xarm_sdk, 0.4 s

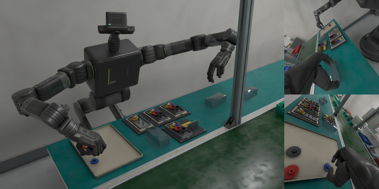R 598 -364 33, 0 0 -100, 46 89 0, 7, tips 17 31 106, 18 63 108, 7 43 74, -10 40 66, -21 39 59. L 502 379 121, 0 0 -100, -17 99 0, 59, tips 15 -10 125, 24 -84 125, 6 -84 125, -10 -40 66, -21 -39 60. Base. Camera 1400 -604 661, -78 46 -43, 54 84 -7
right.set_servo_cartesian([597.5, -363.7, 33.4, -179.9, -0.1, 152.4])
right.set_gripper_position(58)
right.move_thumb(17.3, 31.3, 106.0)
right.move_index(17.8, 62.7, 108.2)
right.move_middle(6.6, 43.1, 73.8)
right.move_ring(-9.8, 40.0, 65.7)
right.move_little(-21.0, 39.3, 59.3)
left.set_servo_cartesian([502.0, 379.4, 121.2, -179.8, 0.0, -170.3])
left.set_gripper_position(526)
left.move_thumb(15.2, -9.8, 124.6)
left.move_index(23.8, -84.3, 125.3)
left.move_middle(6.2, -84.2, 125.5)
left.move_ring(-9.6, -40.3, 66.0)
left.move_little(-21.2, -39.0, 59.8)
base.move(0.0, 0.0, 0.0)

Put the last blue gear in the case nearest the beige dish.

right.set_servo_cartesian([598.1, -362.2, 32.8, -179.8, 0.0, 152.4])
right.move_thumb(17.3, 30.7, 106.0)
right.move_index(17.8, 62.6, 108.1)
right.move_middle(6.6, 43.5, 73.6)
right.move_ring(-9.9, 40.0, 65.8)
right.move_little(-21.5, 39.4, 58.5)
left.set_servo_cartesian([501.7, 379.6, 121.2, -179.8, 0.0, -170.3])
left.set_gripper_position(529)
left.move_thumb(15.4, -9.3, 124.6)
left.move_index(23.7, -83.7, 125.3)
left.move_middle(6.2, -83.9, 125.4)
left.move_little(-20.8, -38.9, 59.6)
